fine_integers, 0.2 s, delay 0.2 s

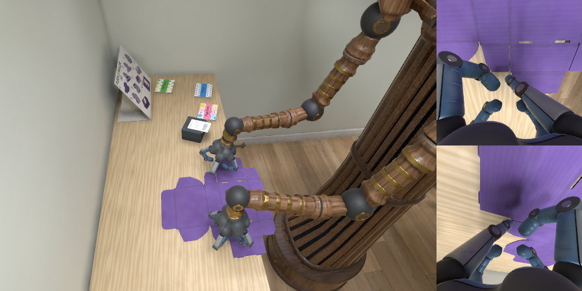R 674 -175 29, 24 0 -97, 48 87 12, 17, tips 0 -2 180, 35 0 132, 0 35 132, -34 0 132. L 676 194 49, 2 -1 -100, -73 -69 -1, 15, tips 0 0 179, 35 0 132, 0 -34 132, -34 0 132. Base. Camera 846 663 1107, -14 -67 -73, -99 16 5
67387,-17456,2861,7413,28077,942,1727,0,-237,18000,3457,22,13199,18,3450,13239,-3407,16,13227,67634,19374,4936,-28816,12390,-395,1518,0,35,17947,3451,-35,13240,-13,-3443,13202,-3443,-19,13219,0,0,0

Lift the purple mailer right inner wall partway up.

66625,-17721,4636,7300,28009,1304,1556,0,-102,17900,3466,22,13190,18,3420,13252,-3418,13,13219,66865,15210,5174,-26803,15690,-2438,1578,0,135,17947,3462,-36,13232,-9,-3446,13235,-3478,-19,13202,-7,1,1
